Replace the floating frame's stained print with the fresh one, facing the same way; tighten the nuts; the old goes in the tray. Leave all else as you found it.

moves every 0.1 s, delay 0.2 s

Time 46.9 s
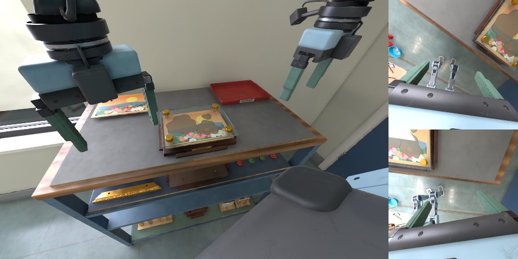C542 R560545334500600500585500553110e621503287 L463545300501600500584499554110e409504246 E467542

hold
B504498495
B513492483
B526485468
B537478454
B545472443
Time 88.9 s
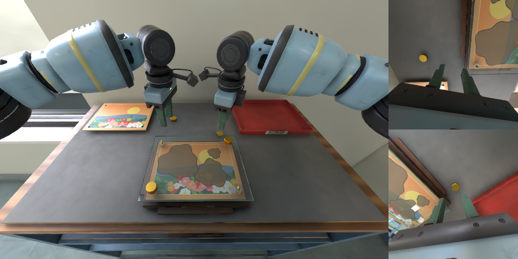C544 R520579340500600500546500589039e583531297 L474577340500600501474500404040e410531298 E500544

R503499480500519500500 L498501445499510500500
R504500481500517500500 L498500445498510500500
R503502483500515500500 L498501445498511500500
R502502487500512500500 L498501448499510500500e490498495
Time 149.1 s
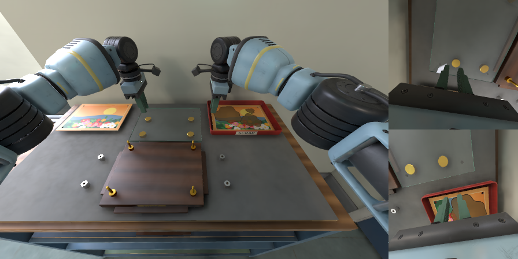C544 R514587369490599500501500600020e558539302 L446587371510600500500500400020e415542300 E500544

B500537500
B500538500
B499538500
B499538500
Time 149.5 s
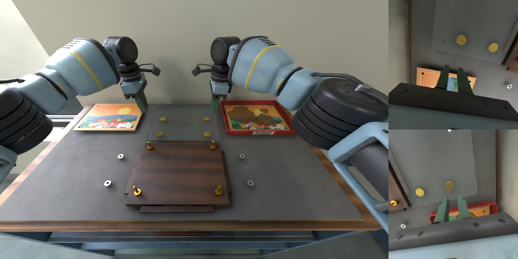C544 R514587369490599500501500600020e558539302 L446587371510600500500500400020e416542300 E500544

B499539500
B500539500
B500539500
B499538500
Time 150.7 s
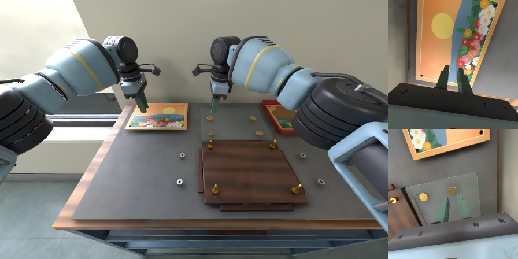C544 R514587369490599500501500600020e558539302 L446587372510599500500500400020e415542300 E500544

B500526500
B499523500
B499520499
B500518500
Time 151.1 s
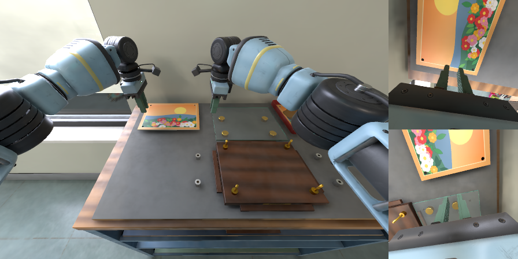C544 R514587369490599500501500600020e558539302 L446587371510599500500500400020e415542300 E500544

B500516500
B500513500
B500510500
B500507500
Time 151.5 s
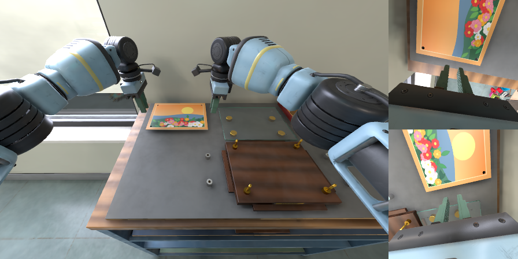C544 R514587369490600500501500600020e557539302 L446587371510599500500500400020e415542300 E500544

B500505500
hold
hold
hold
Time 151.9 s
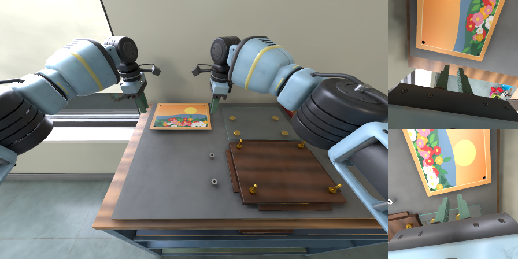C544 R514587369490599500501500600020e556539302 L446587371510599500500500400020e414542300 E500544

R502506501500500500510 L505506499500500500510
R503513501 L508513498500499500500
R503519501 L506519499
R501522501 L502521500
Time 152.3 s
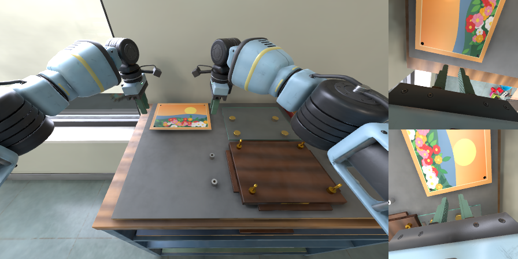C544 R515589370490600500501500600030e556540302 L447588371510599500500500400030e414542300 E500544

R500519500 L500518500
R500512500 L500512500
R500506500 L500505500
hold
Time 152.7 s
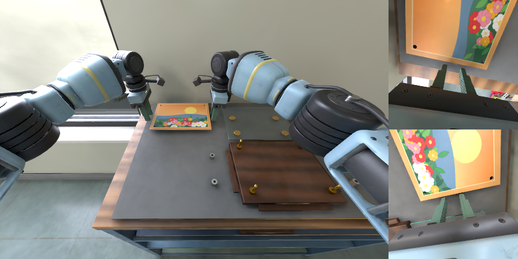C544 R515597370490599500501500600030e557544302 L448597371510600500501500400030e414547300 E500544

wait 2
R497500500 L503500500
R495500500 L506500500
R494500500 L506500500
R495500500 L505500500
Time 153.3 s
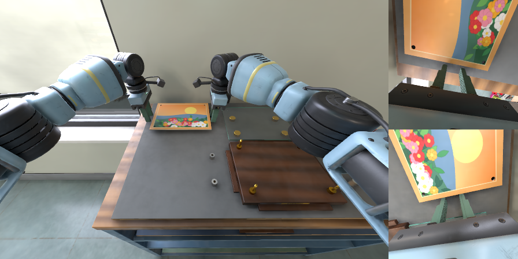C544 R515598370490599500501500600030e557545302 L449597371510600500501500400030e414547300 E500544

hold
hold
R495495499500500501500 L505495499
R494488499 L506488499
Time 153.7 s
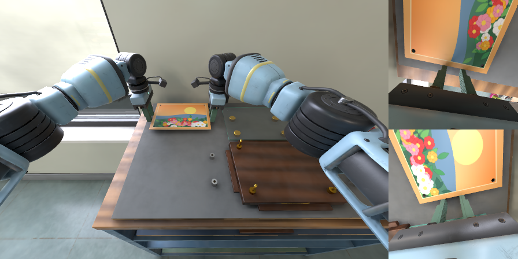C544 R514598370491600500501500600030e555545302 L450597371509600500501500400030e415547301 E500544

R495475498 L507475498
R498464496 L510464496
R506459489 L518459490
R514462483 L526461483
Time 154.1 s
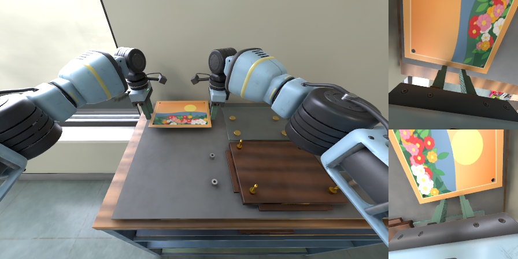C544 R514593370491600500501500600030e555543302 L450592371509600500501500400030e415545300 E500544

R523473476e550489495 L535473475
R530486470e558496491 L542486470e496495498
R534495467499500502500e559502487 L545494467e499498499
R534498466e556504482 L546497466
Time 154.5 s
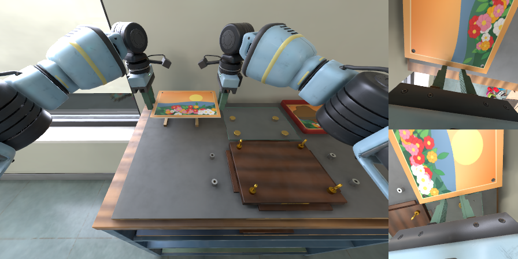C544 R522578363492600501501499600030e570536301 L458577364508600500501500400030e414539300 E500544

R534499466 L545500466
R534500466 L545500465500501498500
R534499466 L545498466
R534500466 L546499466500501498500e516498502
